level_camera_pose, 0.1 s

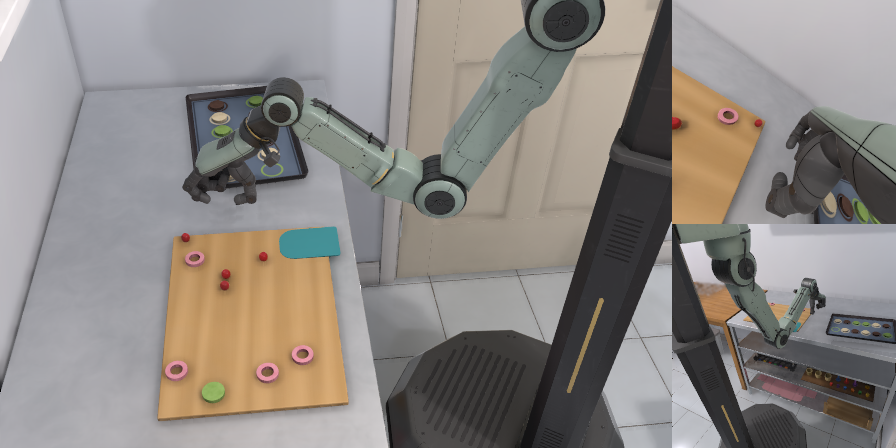R -223 947 1124, -2 100 0, -100 -2 4, 27, tips 22 24 129, 22 89 131, 8 52 89, -14 49 79. Base. Camera 1796, 0 67 75, 100 0 0
R444737531498600500400498504027t500500500i500500500m500500500r500500500 B500500500

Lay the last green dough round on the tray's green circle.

R445737518498600500400498504028
